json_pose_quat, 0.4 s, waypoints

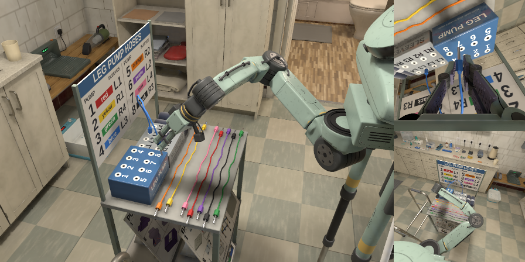R 760 57 180, 59 -5 -81, 39 89 23, 14. Camera 479 859 858, 17 -78 -60, -98 -20 -1
{"arm": {"position": [0.760, 0.057, 0.180], "rotation": [0.308, 0.227, 0.923, 0.050], "gripper": 0.014}}

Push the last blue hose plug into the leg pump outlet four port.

{"arm": {"position": [0.802, 0.036, 0.171], "rotation": [0.413, 0.151, 0.898, -0.009], "gripper": 0.007}}
